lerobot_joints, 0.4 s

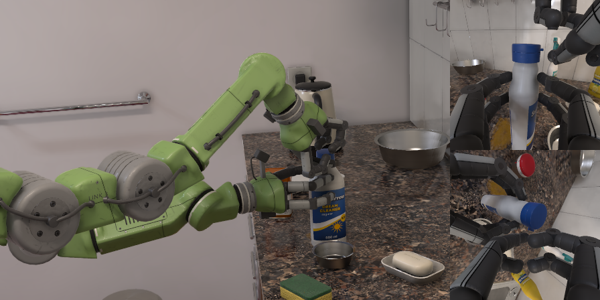R joints -11 55 19 45 148 96 154, 822 -65 190, 62 8 -78, 78 10 62, 0, tips 0 0 146, 18 11 108, -18 11 108, -18 -11 108. L joints -19 29 14 55 139 10 -55, 829 -27 134, 97 -23 0, -23 -97 0, 34, tips 19 25 146, 18 -26 146, -18 -28 146, -18 27 147. Torso joints 577. Camera -23 -1156 646, 47 83 -29, 86 -51 -8
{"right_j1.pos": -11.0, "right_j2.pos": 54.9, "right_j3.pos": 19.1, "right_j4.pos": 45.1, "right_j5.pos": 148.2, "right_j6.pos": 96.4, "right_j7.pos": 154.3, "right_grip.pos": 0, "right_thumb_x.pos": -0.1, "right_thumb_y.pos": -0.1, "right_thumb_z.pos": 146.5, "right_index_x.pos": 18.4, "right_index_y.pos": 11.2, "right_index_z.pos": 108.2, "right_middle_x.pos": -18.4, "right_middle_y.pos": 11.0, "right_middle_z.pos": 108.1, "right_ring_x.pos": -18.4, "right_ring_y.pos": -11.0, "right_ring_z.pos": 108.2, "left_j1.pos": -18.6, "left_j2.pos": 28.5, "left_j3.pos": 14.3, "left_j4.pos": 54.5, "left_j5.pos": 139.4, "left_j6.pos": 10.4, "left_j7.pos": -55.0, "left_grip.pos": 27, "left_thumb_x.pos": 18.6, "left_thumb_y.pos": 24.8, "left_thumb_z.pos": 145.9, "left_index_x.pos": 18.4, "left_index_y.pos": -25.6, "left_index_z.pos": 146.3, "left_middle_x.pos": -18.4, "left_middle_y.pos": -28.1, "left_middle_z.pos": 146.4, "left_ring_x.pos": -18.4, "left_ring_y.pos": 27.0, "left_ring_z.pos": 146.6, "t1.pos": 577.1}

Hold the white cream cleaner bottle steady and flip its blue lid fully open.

{"right_j1.pos": -12.2, "right_j2.pos": 59.1, "right_j3.pos": 15.9, "right_j4.pos": 41.6, "right_j5.pos": 149.0, "right_j6.pos": 92.7, "right_j7.pos": 157.1, "right_grip.pos": 0, "right_thumb_x.pos": 0.0, "right_thumb_y.pos": -0.1, "right_thumb_z.pos": 146.4, "right_index_x.pos": 18.4, "right_index_y.pos": 11.1, "right_index_z.pos": 108.0, "right_middle_x.pos": -18.4, "right_middle_y.pos": 11.3, "right_middle_z.pos": 108.4, "right_ring_x.pos": -18.4, "right_ring_y.pos": -11.2, "right_ring_z.pos": 108.4, "left_j1.pos": -18.7, "left_j2.pos": 28.9, "left_j3.pos": 13.2, "left_j4.pos": 55.0, "left_j5.pos": 138.3, "left_j6.pos": 10.3, "left_j7.pos": -53.8, "left_grip.pos": 16, "left_thumb_x.pos": 18.4, "left_thumb_y.pos": 2.0, "left_thumb_z.pos": 136.4, "left_index_x.pos": 18.4, "left_index_y.pos": 9.7, "left_index_z.pos": 130.7, "left_middle_x.pos": -18.4, "left_middle_y.pos": 7.9, "left_middle_z.pos": 131.6, "left_ring_x.pos": -18.4, "left_ring_y.pos": -9.2, "left_ring_z.pos": 130.8, "t1.pos": 577.0}
